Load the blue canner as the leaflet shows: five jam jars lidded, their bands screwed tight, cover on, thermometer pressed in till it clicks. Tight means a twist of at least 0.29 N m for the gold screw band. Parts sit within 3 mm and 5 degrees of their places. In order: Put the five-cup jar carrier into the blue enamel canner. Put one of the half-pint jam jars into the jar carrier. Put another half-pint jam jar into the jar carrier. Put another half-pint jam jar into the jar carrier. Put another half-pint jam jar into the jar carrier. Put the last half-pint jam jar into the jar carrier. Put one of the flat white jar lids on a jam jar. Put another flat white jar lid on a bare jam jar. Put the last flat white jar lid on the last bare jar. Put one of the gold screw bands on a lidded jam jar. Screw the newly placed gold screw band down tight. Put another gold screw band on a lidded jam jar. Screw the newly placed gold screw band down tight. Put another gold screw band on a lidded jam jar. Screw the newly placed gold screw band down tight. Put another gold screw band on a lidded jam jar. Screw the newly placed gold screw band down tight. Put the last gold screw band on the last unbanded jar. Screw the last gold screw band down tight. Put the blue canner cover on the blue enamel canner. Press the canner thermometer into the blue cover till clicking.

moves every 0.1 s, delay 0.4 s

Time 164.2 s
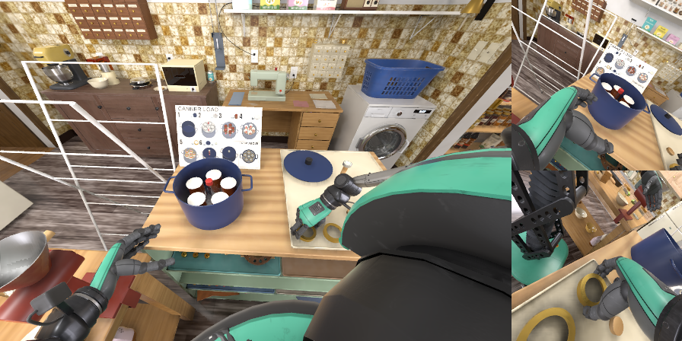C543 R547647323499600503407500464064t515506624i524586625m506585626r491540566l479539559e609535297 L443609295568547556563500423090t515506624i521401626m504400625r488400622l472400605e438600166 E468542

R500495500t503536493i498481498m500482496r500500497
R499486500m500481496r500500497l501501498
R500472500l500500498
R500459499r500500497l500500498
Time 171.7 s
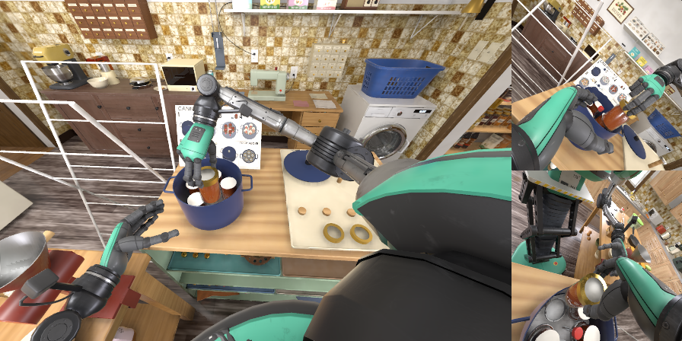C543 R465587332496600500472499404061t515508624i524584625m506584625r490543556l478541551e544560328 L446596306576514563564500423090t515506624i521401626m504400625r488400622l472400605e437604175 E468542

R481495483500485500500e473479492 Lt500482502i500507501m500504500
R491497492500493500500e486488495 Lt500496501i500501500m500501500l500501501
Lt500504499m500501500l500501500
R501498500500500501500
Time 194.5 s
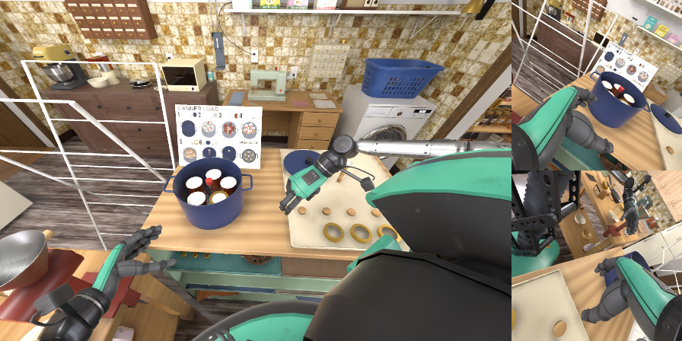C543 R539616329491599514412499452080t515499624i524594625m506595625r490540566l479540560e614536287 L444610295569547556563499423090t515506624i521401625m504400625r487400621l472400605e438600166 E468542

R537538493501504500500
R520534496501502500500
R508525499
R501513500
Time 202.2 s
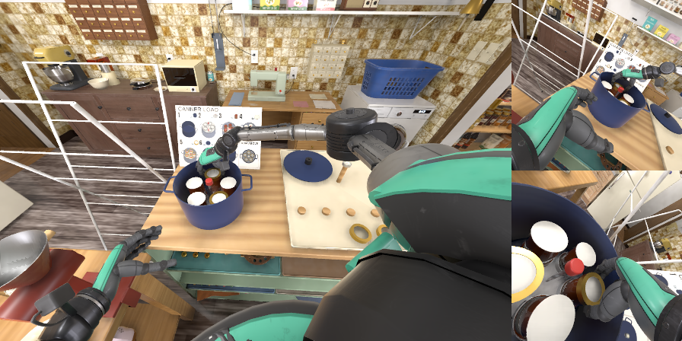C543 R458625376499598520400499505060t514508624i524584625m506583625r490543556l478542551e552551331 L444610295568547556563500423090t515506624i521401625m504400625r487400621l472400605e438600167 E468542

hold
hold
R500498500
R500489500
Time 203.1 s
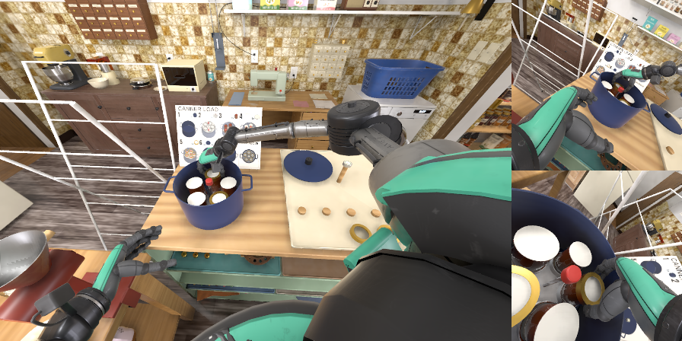C543 R458625375504598519403499524061t515508624i524585625m506583625r490543556l478542551e553547331 L444610295569547556563499423090t515506624i521401625m504400625r487400621l472400605e438600166 E468542

R501444498499456499500
R501448488499452500500 L500497503502500498500
R500454473499451500500t501537492m501485496e479490502 L500493506504500496500
R501469455499457500500e490490501 L500487511507500492500
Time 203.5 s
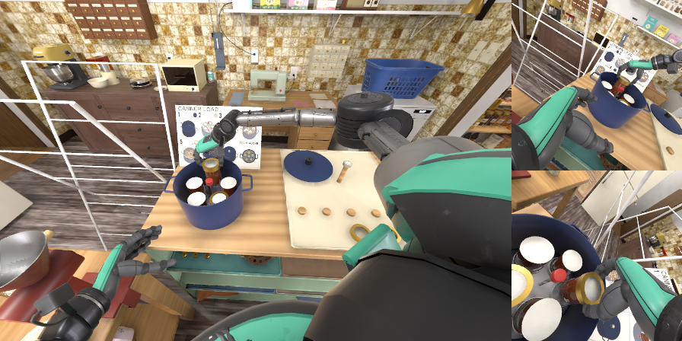C543 R458609375500598520400499506060t517508624i524585625m506583626r490543556l478542551e556543331 L444610295569547556563499423090t515506624i521401625m504400625r487400621l472400605e439600166 E468542

R501484441499465500500 L501482516510501488500
R502497434500471499500 L502479519511500486500
R502501432500473499500 L502479519511500487500
R501502432499474499500t501537493e501502500 L502483515509500489500
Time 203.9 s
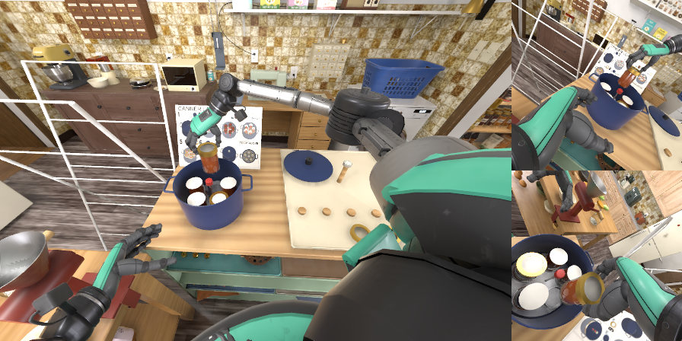C543 R458589370488598516417499445060t517508624i524585625m506583626r490543556l478542551e551541332 L444609296570544557563500423090t515506624i521401625m504400625r487400621l472400605e438600166 E468542

R500502432499473499500e496501500 L500488511507500492500
R493501434499468499500e479500501 L500494505504500495500
R484498438499462499500 L500497501
R476497449499460499500
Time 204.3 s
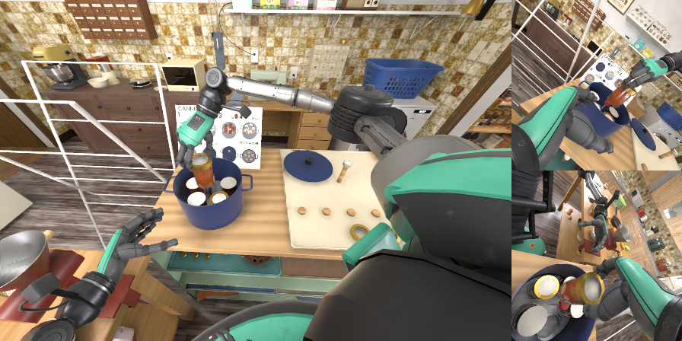C543 R458585346482598511448500414060t516509624i524585625m507583625r490543556l478542551e553540332 L445600304576522561563500422090t515506624i521401625m504400625r487400621l472400605e435603172 E468542

R471495463499463499500 Lt500499500i500501500m500501500r500502500l500499500
R475495477499471499500 Lt500498501m500501500r500503500l500503501
R483496485500479500500 Lt500486502i500507501m500503500r500503500
R492497492500488500500e480495494 Lt500498500i500502500l500502501
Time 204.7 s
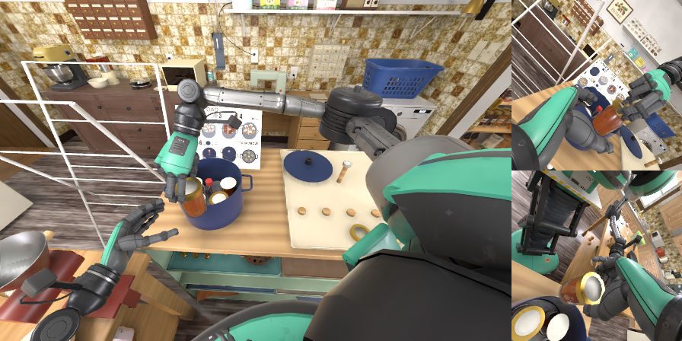C543 R455586319480598502490500400060t516509624i524585625m507584625r490543556l478542551e545541332 L445597307577512562563500422090t515506624i521401625m504400625r487400621l472400605e434603175 E468542

Lt500489501i500506501m500503500
Lt500507499i500498500m500501500
Lt500505499l500498499
Li500497499
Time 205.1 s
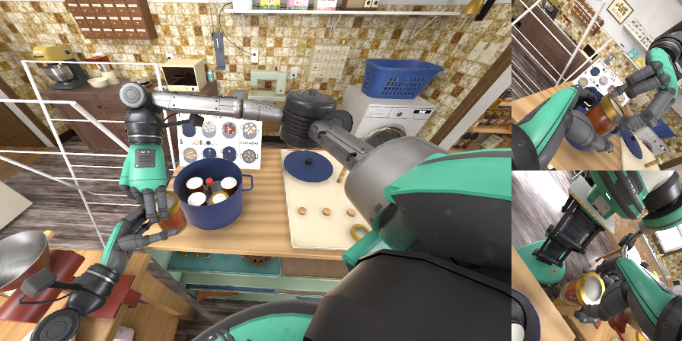C543 R446585308482598492533499406060t515509624i524585625m507584625r490543556l478542551e526541329 L445597307577512562563500422085t515502625i521403626m504401625r487402621l472404607e435603175 E468542

Lt500502499
hold
hold
hold
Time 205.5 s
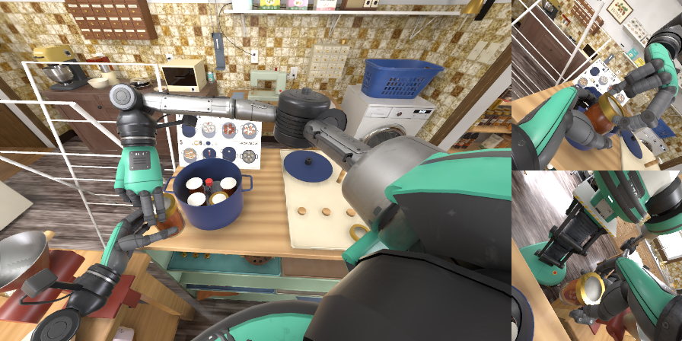C543 R445585307482598491537498407060t515509624i524585625m507584625r490543556l478542551e523541328 L445597307577512562563500422081t515501625i521405626m504404625r487403621l472404606e434603175 E468542

hold
L500499501t500496500i500505500m500504500r500504500l500504502
Lt500491500i500510500m500509500r500510500l500509503
Lt500488500i500513500m500512500r500513500l500512502
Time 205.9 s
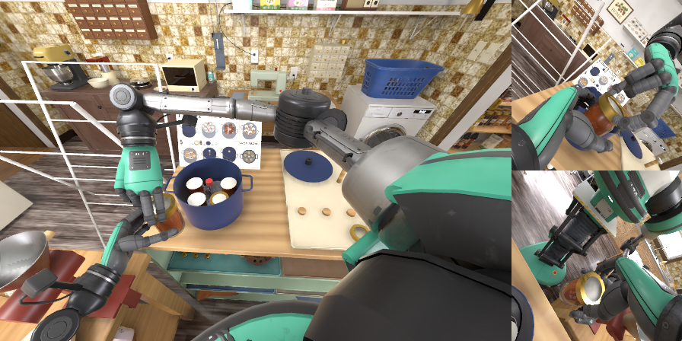C543 R445585307482598491536498407060t515509624i524585625m507584625r490543556l478542551e523541328 L445597307577512562563500422084t515503624i521404625m504404625r487403621l473404607e434603175 E468542

L500501499t500489500i500512500m500512500r500512500l500512501
Lt500489500i500512500m500512500r500512500
Lt500501500i501500500m500501500r500501500l499501499
Lt500485499i500507500m500502499r500501500
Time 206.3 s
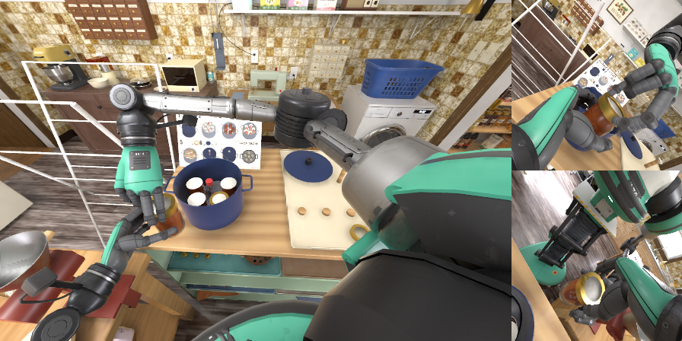C543 R445585307482598491536498407060t515509624i524585625m507584625r490543556l478542551e523541328 L445597307577512562563500422080t515501625i521406625m504406625r487405621l473407608e434603175 E468542

R500498500501501500500 Lt501466494i499514498m500506498r500503500l500499500
R500498500501509500500 Lt503454488i499523496m500511497r500506500
R500498500500518501500 L500500500t503457489m500512498
R501498500500530501500 Lt504456487i499526495m500516497l500503500
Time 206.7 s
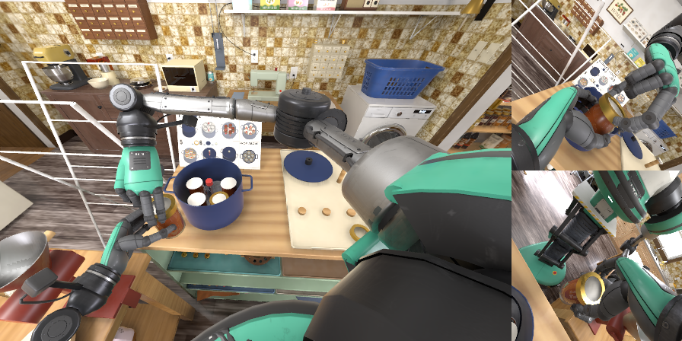C543 R445585307482598491536498407060t515509624i524585625m507584625r490543556l478542551e523541328 L445597307577512562563500422059t516492625i521418625m504418626r487418622l473421610e434603175 E468542

R501498500500540501500e539498509 Lr501507499
R501498500500549501500
R501498500500554501500e548490506
R501498500500554501500
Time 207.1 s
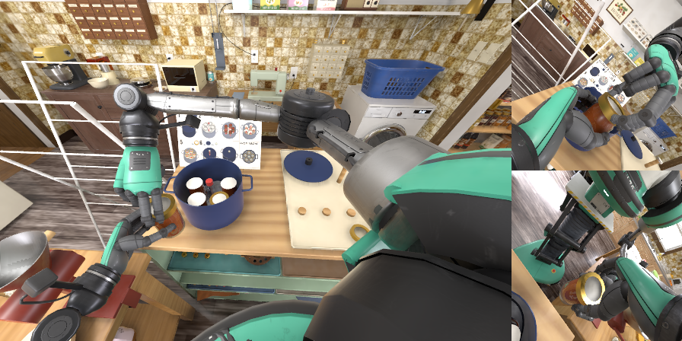C543 R445585307481598494525499403061t515509624i524585626m507584625r490543556l478542551e526541329 L445597307577512562563500422056t515489624i521418625m504417625r487416622l473420609e434603175 E468542

R501498500500552502500
R500497499501549502500e524476498
R500497499501546502500
R500498499500545501500
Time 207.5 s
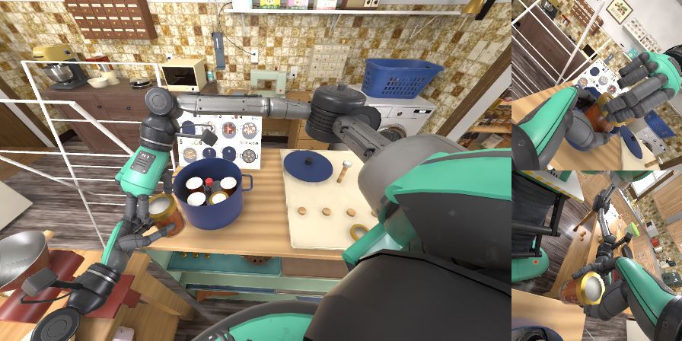C543 R445585307482598507462499407061t514509624i524585625m507584625r490543556l478542551e542539332 L445596307577512562563500422056t516488625i520418625m504417625r487417622l472422609e434603175 E468542

R500499499500546501500 Lt501456487m501515497l500501500
R499498500501547501500
R499497500501550501500
R499497500501554501500
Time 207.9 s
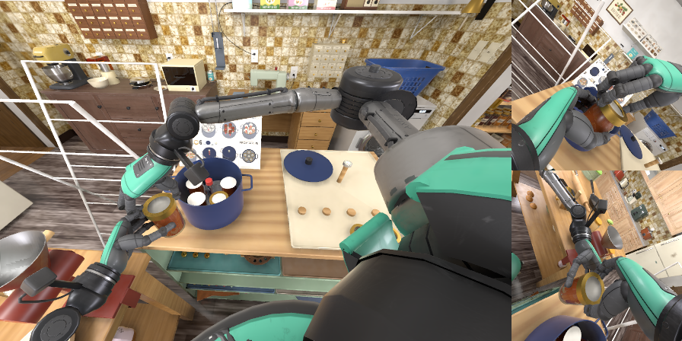C543 R445585308489598516416499446060t514509624i524585625m507584625r490543556l478542551e552531332 L445596307577512562563500422056t516489625i520418625m504417625r487417622l472422609e434603175 E468542

R499497499501557502500t504536493i497479497 Ll500502500
R499497499501558501500
R499497499501558501500e443498485
R499497499501558500500e445486479
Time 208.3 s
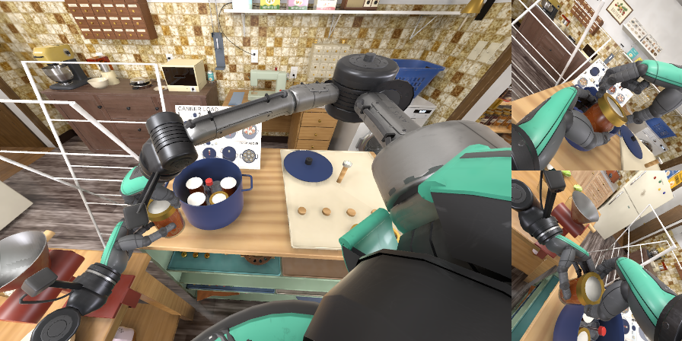C543 R446585308503598519401500516060t514509624i524585626m507584625r490543556l478542551e545528331 L445597307577512562563500422056t516489625i520418625m504417625r488417621l472422609e434603175 E468542

R500498499501557500500e450471473
R500497499501557499500e455464468
R500497499501555499500t505536493e462465466
R500496500501551500500e470481473
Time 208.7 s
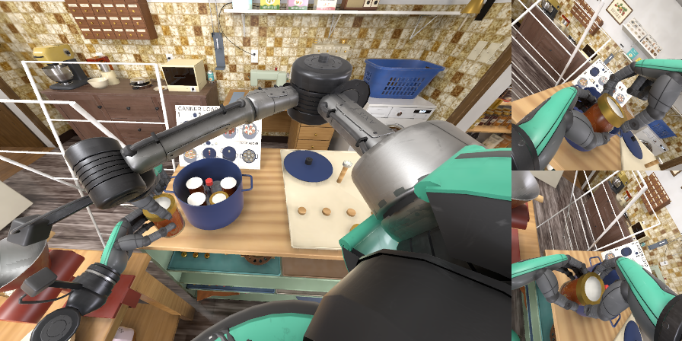C543 R446586307515598511443500582060t514509624i524585625m507584625r490543556l478542551e525528328 L445596307577512562563500422056t516489625i521418625m504417625r488417621l472423609e434603175 E468542

R500496500501541500500e481503487
R501499500500528500500t503533494i498481498m500485497e490518499
R501499501500518500500t501515499i499491500m500493499
R501499501500513500500t499500500i500501500m500501500
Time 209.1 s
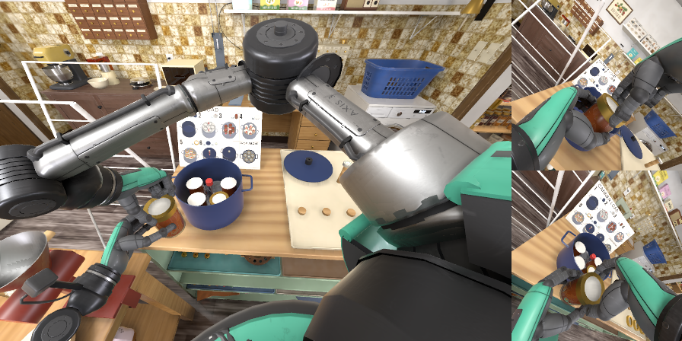C543 R447586307520598497518500598061t515509624i524585625m507584625r490543556l478542551e507516317 L445597307577512562563500422056t516489625i521418625m504418625r488417621l472423609e434603175 E468542

R500498499500509500500t499499500
Rt500499500i500502500m500502500
R500499499t500499500i500502500m500502500
Rt500497500i500503500m500504500
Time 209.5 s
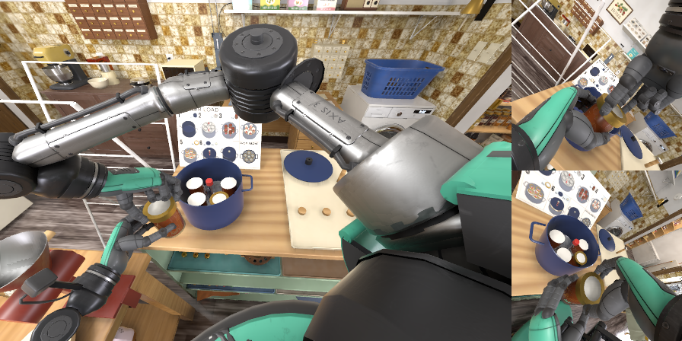C543 R446586307516598489559499581061t516508625i524585626m507584625r490543556l478542551e502519314 L445597307577512562563500422056t516489625i521418625m504418625r488417621l472423609e434603175 E468542

Rt500491500i500509500m500509500r500498503l501498502
Rt500490500i500510500m499510500r500499503l500499503 Lt501455487i500526495l501502500
R501500500t499493500i500506500m499506500r500498507l500499504
Rt499498500i499500500r500500504l500499503 L500497500
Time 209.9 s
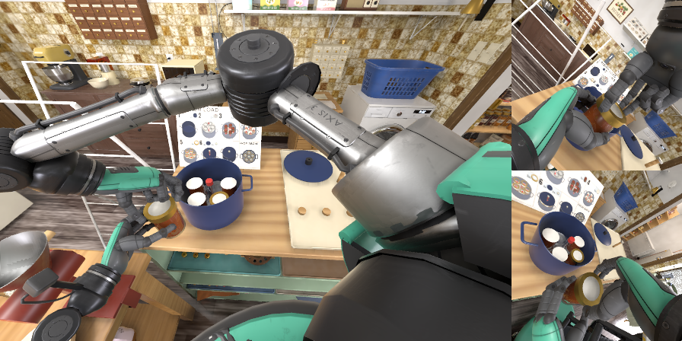C543 R446586306516598488565499576066t516506624i524588626m507586625r490543556l478542551e502520314 L445597307577512562563500422056t515489625i520418625m504417625r488417621l472423609e434603175 E468542

Rr500500504l501497504
Rt500501500i500499500r500500502l501498503 Lt502456487i500525495m501514497
hold
Rr500500502l500500501
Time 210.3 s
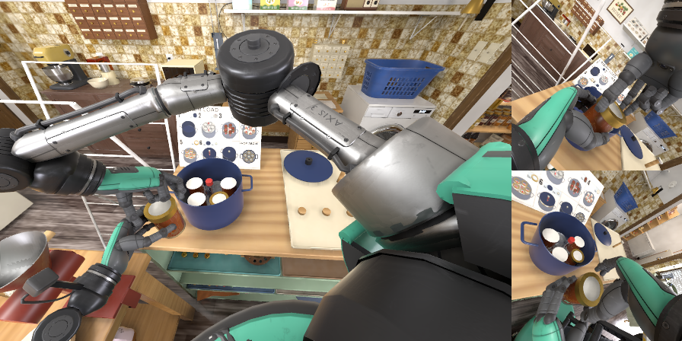C543 R446586306516598488565499576084t516497625i524597626m507596625r490542559l478541553e502520314 L445597307577512562563500422056t515489625i520418625m504417625r487417621l472423609e434603175 E468542

R501500499500497500500r500500502l500500501
R500500499500488500500r500499501
R500499499501476500500r500499501l500501501e507487501
R500499499501462499500
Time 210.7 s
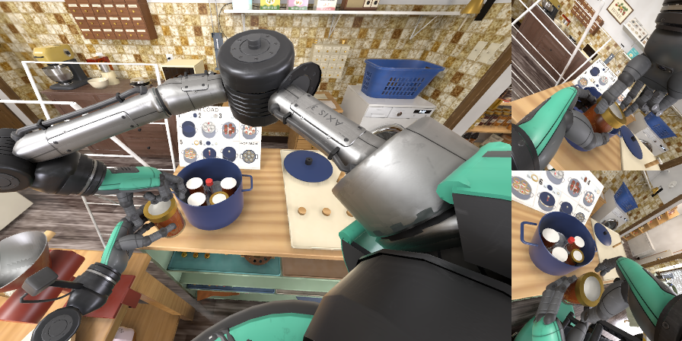C543 R446586307516598488565499576084t515497625i524596626m506596625r490541564l479538558e502520314 L445597307577512562563500422056t514489625i521418625m504417625r488417621l472423609e434603175 E468542

R500499498501452499500e518481506
R500500498500447499500 Lt503457487l500502500
R500500498500445500500e533484514
R500499499500445500500
